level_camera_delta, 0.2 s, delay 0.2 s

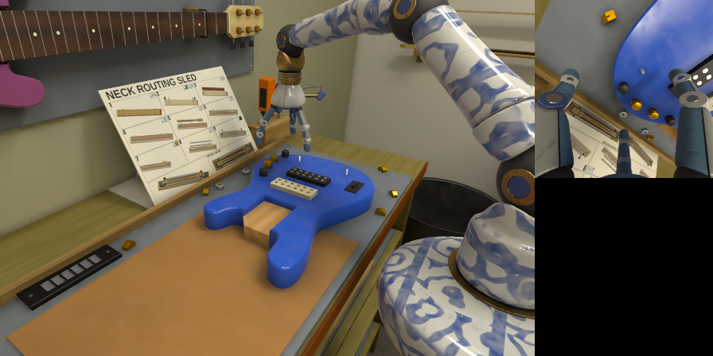R 61 344 922, 0 100 0, -31 0 -95, 138, tips 0 -77 149, 67 38 149, -67 39 149. Base. Camera 459, 1 45 89, 100 -3 0

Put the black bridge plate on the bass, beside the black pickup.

R494500492500500500504t500504498i501501498m499501498
